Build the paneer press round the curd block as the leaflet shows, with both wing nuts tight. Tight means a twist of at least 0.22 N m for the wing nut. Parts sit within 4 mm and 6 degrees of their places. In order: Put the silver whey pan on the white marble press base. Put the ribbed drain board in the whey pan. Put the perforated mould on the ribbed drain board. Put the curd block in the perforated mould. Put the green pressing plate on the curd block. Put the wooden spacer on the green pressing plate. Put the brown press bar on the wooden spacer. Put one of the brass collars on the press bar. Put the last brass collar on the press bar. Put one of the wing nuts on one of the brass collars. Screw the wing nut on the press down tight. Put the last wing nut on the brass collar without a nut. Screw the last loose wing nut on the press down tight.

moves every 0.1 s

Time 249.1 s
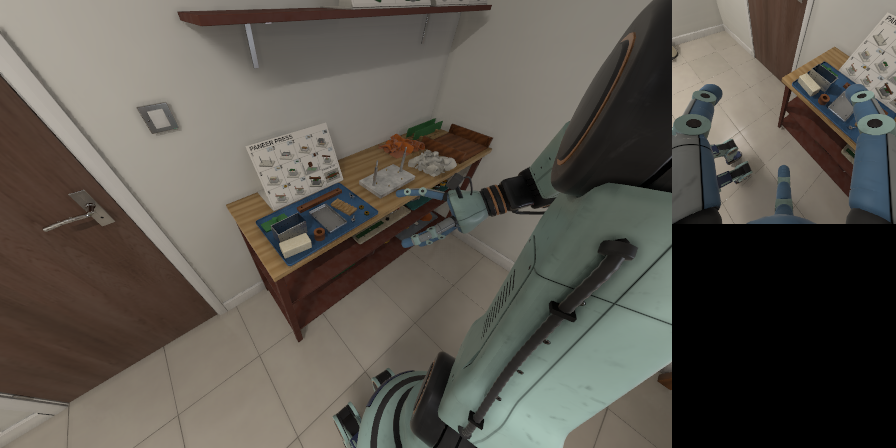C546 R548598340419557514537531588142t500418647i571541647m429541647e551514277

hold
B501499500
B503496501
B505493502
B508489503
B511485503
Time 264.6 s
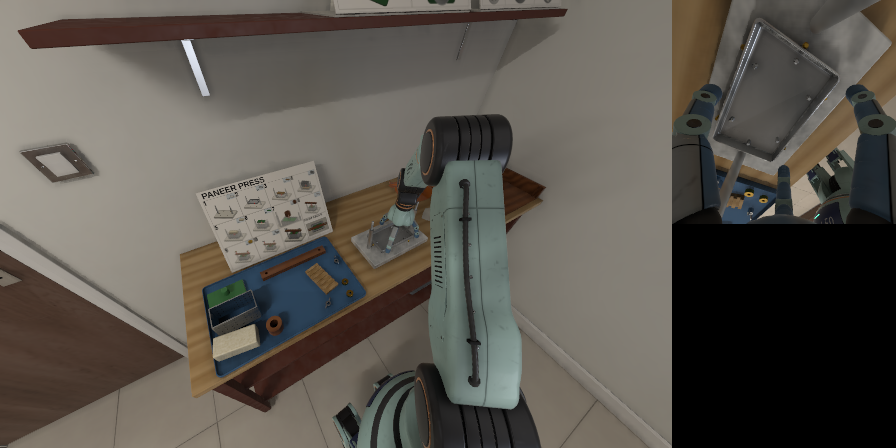C546 R561664392500600501551501414142t500418647i571541647m429541647e551545327

R513476475500492500500
R515483461500485500500
R514492450499479500500
R497499451499476500500
R475500458499474500500
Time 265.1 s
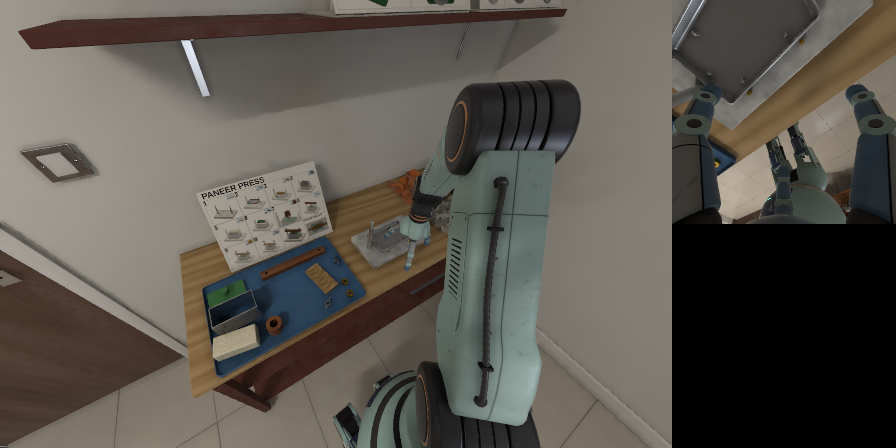C546 R564658370500600501577501437142t500418647i571541647m429541647e551532314

R457500465500473500500
R449500472501473500500
R448500478503474500500
R447500482506473500500
R450500488510474501500
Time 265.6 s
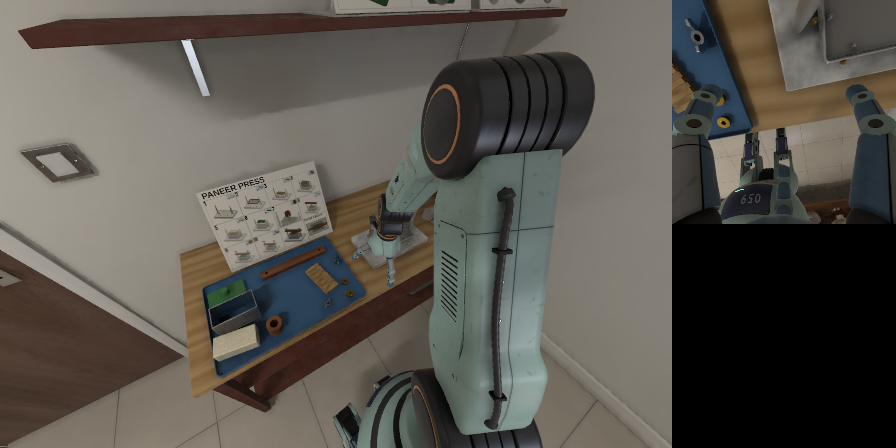C546 R537658357499600509599502483142t500418647i571541647m429541647e540525303

R454501494513475501500
R455502498512474501500
R453503500508472499500
R451506501502472497500
R451509502496472495500
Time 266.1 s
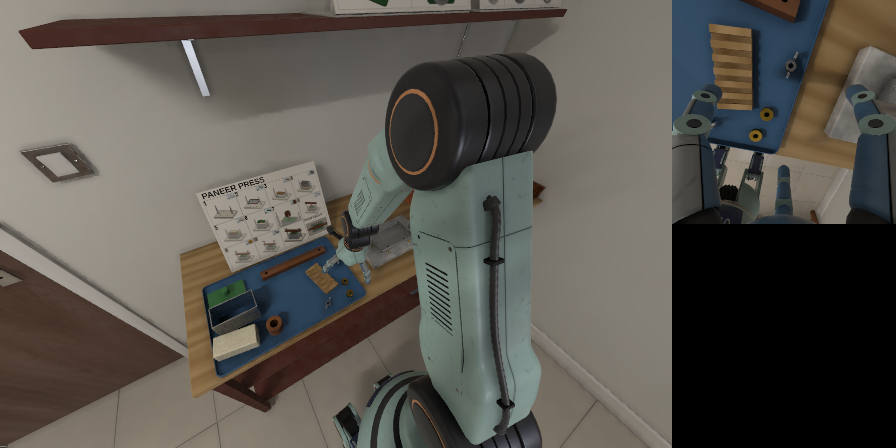C546 R511660356494598520594499534142t500418647i571541647m429541647e531524300

R454511503492474494500
R459512503490477494500
R467511502490481495500
R476509501491486497500
R486505500494492499500
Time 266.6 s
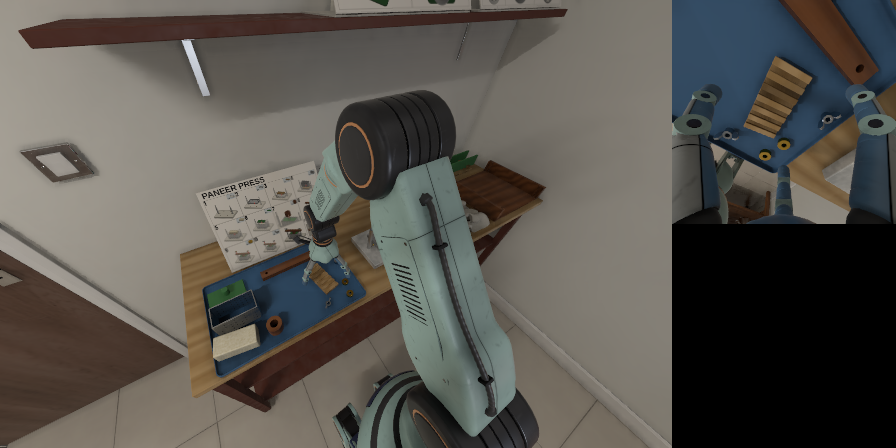C546 R493666356500600501575499566142t500418647i571541647m429541647e519534308

R495502500498497500500
hold
hold
hold
R500502500t500507500i494496500m506497500
R500504500t500512500i490494500m510494500
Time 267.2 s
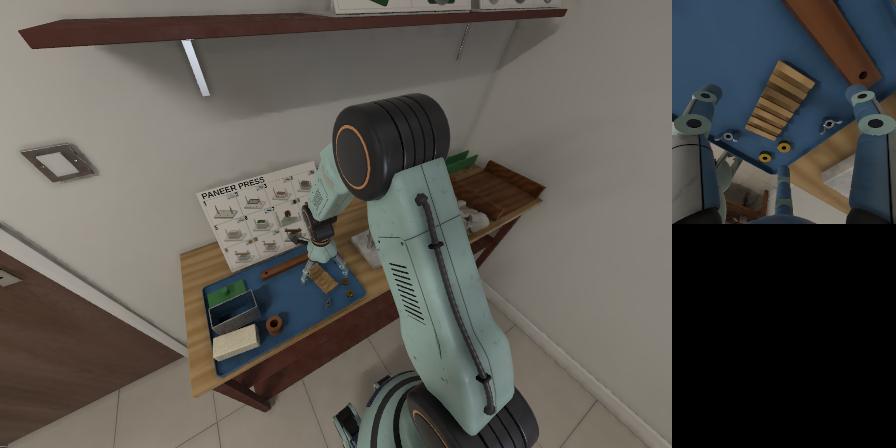C546 R492667356500600501574500567142t500419647i569540647m430540647e518535309

R501504500t500511500i490494500m510495500
R501504501t500509500i491495500m509495500
R500504501t500506500i491494500m510495500
R500504500t500505500i490494500m509495500
R500504500t500505500i491494500m509495500
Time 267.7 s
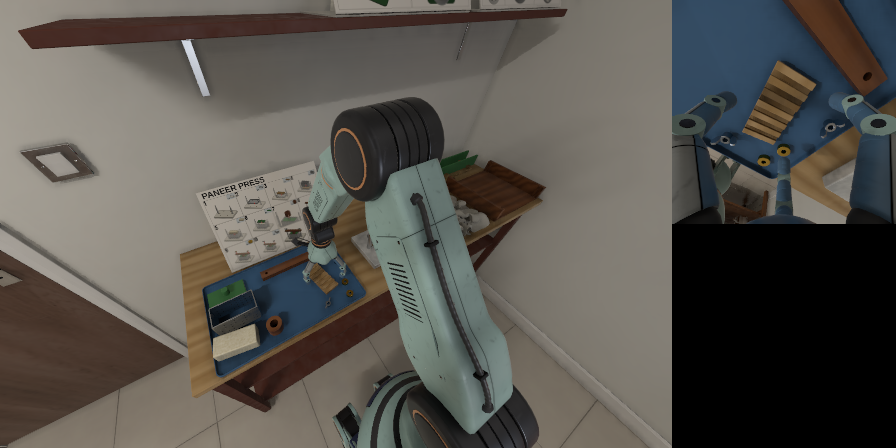C546 R492669356500600501575500567110t500434647i554531647m446531647e517536311

R500504500t500507500i490495500m509494500
R500504500t500508500i496498500m508495500
R500504500t500508500i496498500m504498500
R500504500t500508500i497498500m503498500
R500504500t500497500i498499500
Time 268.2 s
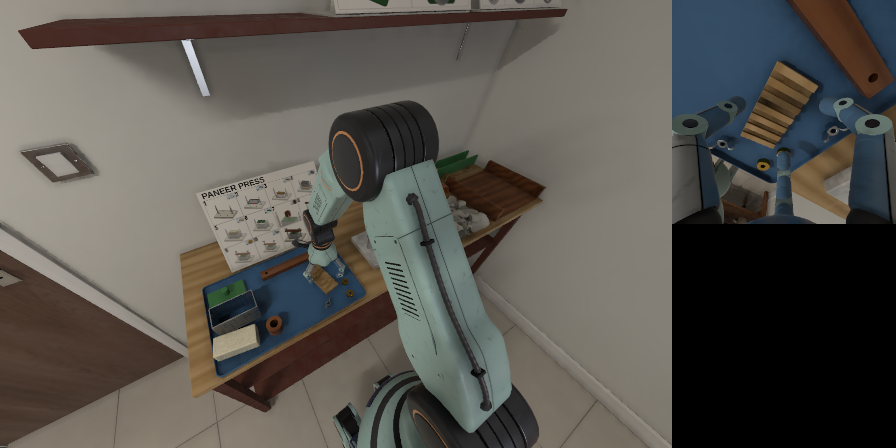C546 R492671356500600501575500567090t500445647i545526647m455526647e517537312

R500504500t500501500i493496499m508495499
R500504500501500500500t500502500i499499500m501500500
R500506501
R500509500t500504499i502501500m497502500
R501510500t500501500i497499500m502499500
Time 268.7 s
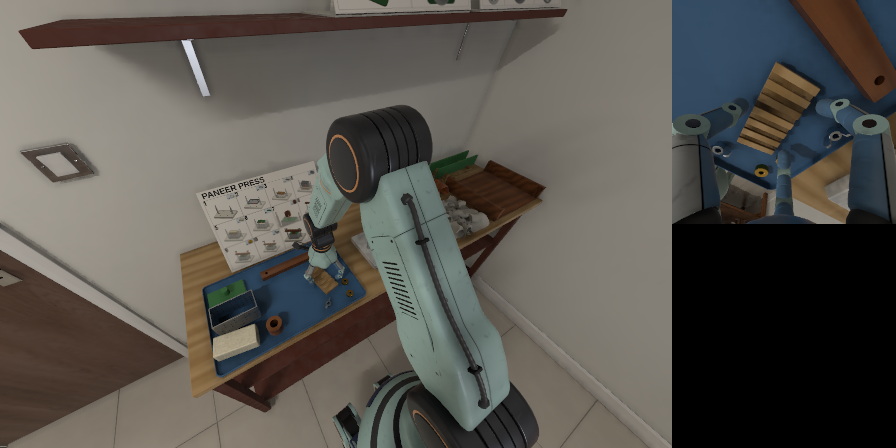C546 R492674357500600502575499567084t500448647i543524647m457525647e516539313

R501509500t500505499i492495499m508495499
R500505500t500501500i501501500m499500500
Rt500501500i503502500
hold
Rm497502500
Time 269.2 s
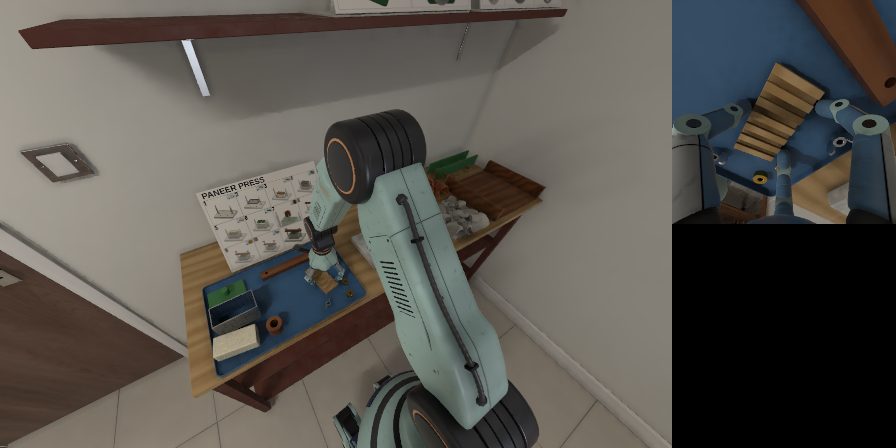C546 R492677357500600502575499567083t500450647i542525647m457524647e515540315

Rt500506500i495497500m506497500
Rt500512500i490494500m510494500
Rt500512500i490494500m510494500
Rt500499500i490494500m499500500
Ri490493500m498500500
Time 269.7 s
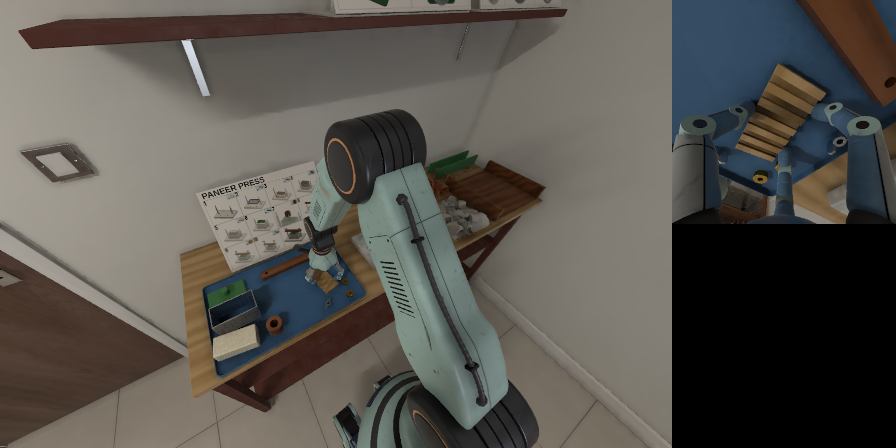C546 R492677357500600502575499567071t500454647i534522647m463523647e515540315

Rt500499499i490492499
Rt500506499i500498499m505497499
Rt500512498i499497498m511493498
Rt500516497i495495497m516490496
Ri491492497m513489497
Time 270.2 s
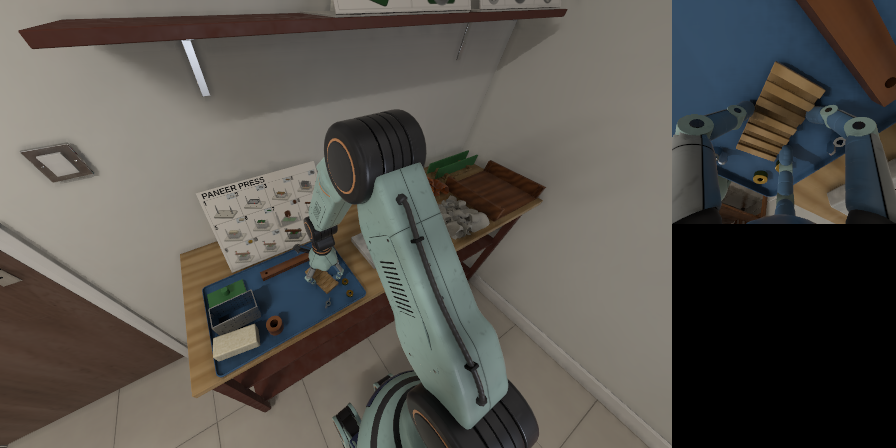C546 R492677357500600502575499567063t500455646i529520646m470521646e515540315

Rt500515497m508489497
R500499500t500513498i494490497m503490498
R501491500m501491499
R505482501500498500500i496489498m501490499
R520479503500491500500i498489498m501490499
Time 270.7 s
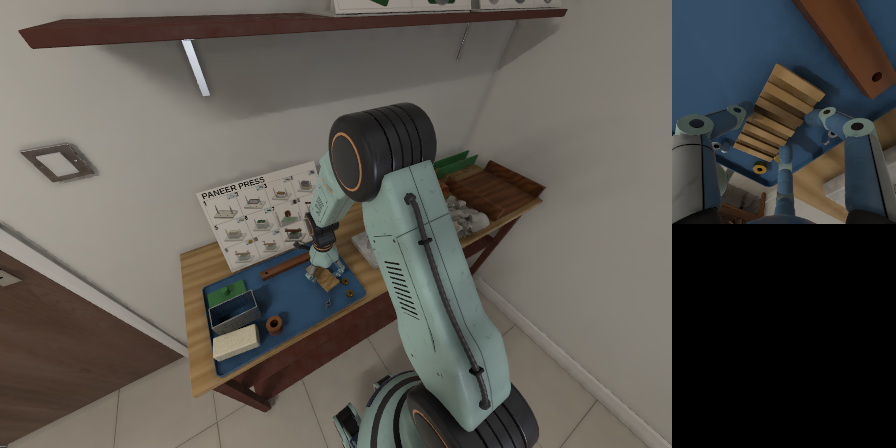C546 R495672357500600502572499569060t500454647i526520645m471519645e517538313

R536482505499484500500
R548487508499479500500i499488499
R555491510500475500500
R556493510500474499500
R557493509500474499500i499489498m499491499
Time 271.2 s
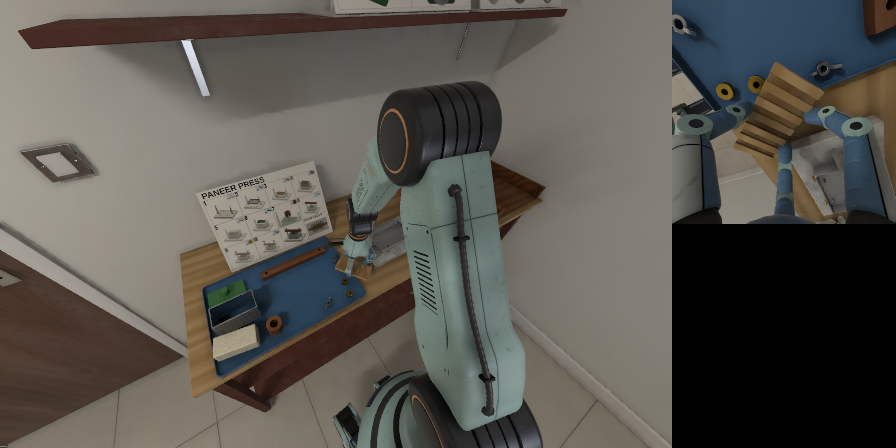C546 R522666362499600501537499593060t500453647i527519646m471519646e531532311

R557493509500474499500
R557493510500474499500i500488498
R557493511500474499500
R556493514500473499500
R550493524500473499500
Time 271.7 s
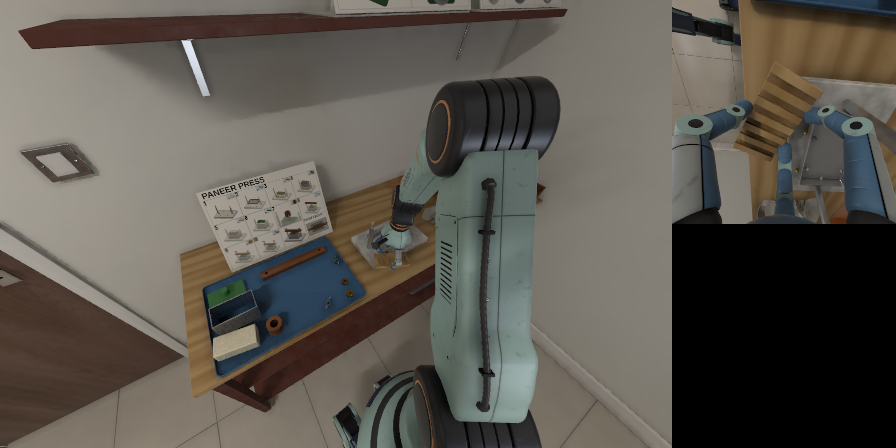C546 R554662368499600501487499599060t500452647i528518646m471518646e545531313

R540494536500473499500
R519496548500478499500
R501498555500483499500
R490500554500488499500
R487502548501491500500
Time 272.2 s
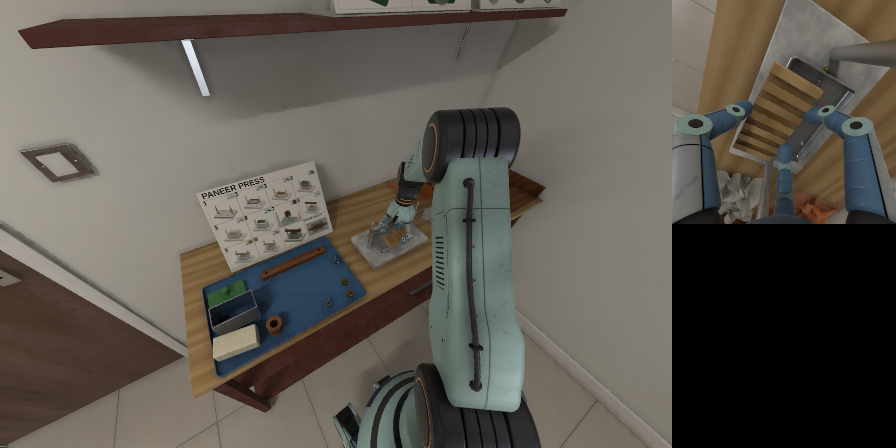C546 R559660395499600500455500589061t500452647i528518646m471518646e550542325

R490510533501494500500
R495516517i492494497m507495498
R498511506
R499504501501500500500
Ri494491498m505492498
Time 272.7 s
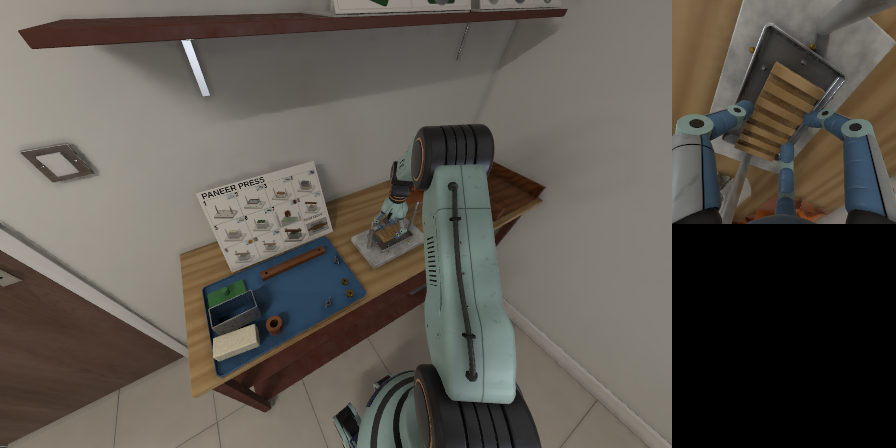C546 R557665402499600501451499587057t500454647i524519645m475520645e549550331

Ri497490498m503491498
hold
hold
hold
R499501499i499490498m501491498
R499503498
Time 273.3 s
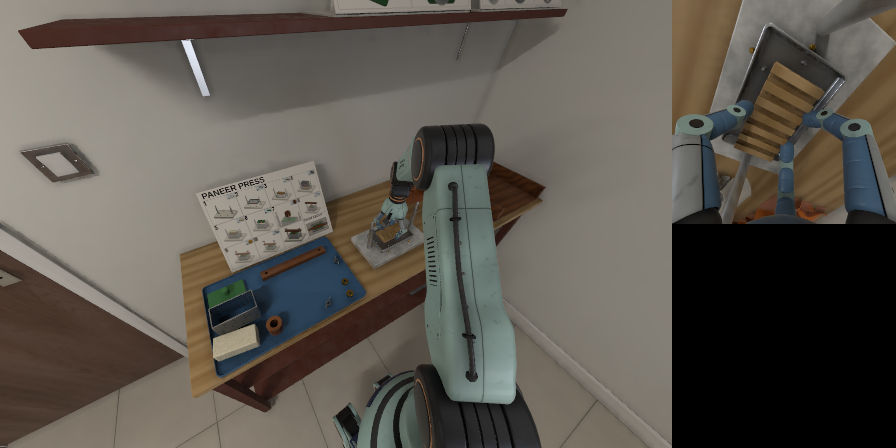C546 R556665401499600501451499587056t500453647i524519645m475519645e549550331

R498504498499499499500
R499504498
R499504499
R500505500i500490499m500491499
R500506500
